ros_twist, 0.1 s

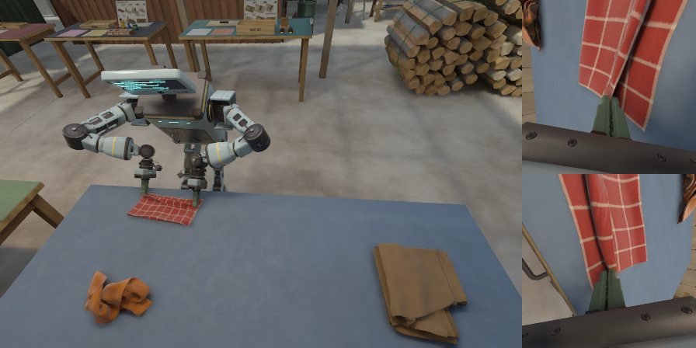R 480 -110 825, 69 -3 -72, 72 -4 69, 1. L 523 175 825, 71 -3 -71, -71 6 -71, 2. Base. Camera 1163 611 1736, -68 -12 -72, -13 99 -4

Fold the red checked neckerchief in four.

right_twist: {linear: {x: 0.000, y: 0.000, z: 0.000}, angular: {x: 0.00, y: 0.00, z: 0.00}}
right_gripper: {position: 0.014}
left_twist: {linear: {x: 0.000, y: 0.000, z: 0.000}, angular: {x: 0.00, y: 0.00, z: 0.00}}
left_gripper: {position: 0.014}
cmd_vel: {linear: {x: 0.000, y: 0.000}, angular: {z: 0.00}}
